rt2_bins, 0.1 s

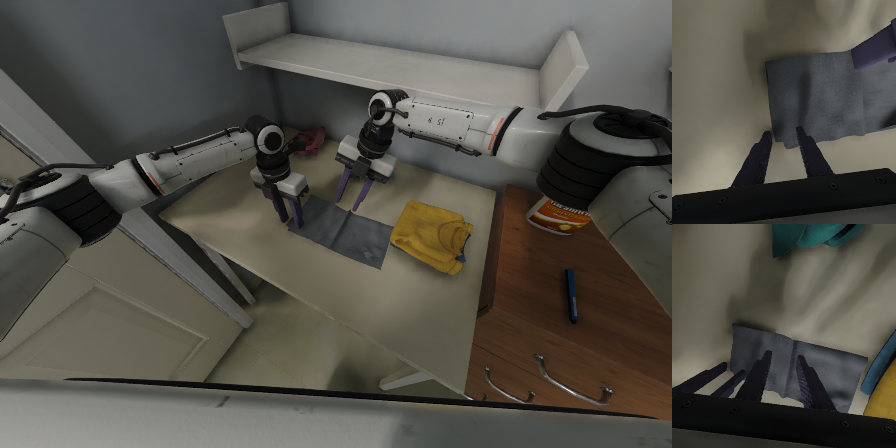R 579 -5 865, -2 26 -96, -34 -91 -24, 42. L 541 150 819, -1 -6 -100, -43 -90 5, 42. Base. Head 3 52. Camera 145 4 1310, 62 3 -78, 5 -100 0

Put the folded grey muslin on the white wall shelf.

0 128 128 128 128 128 128 172 128 128 127 128 128 128 171 128 128 128 128 128
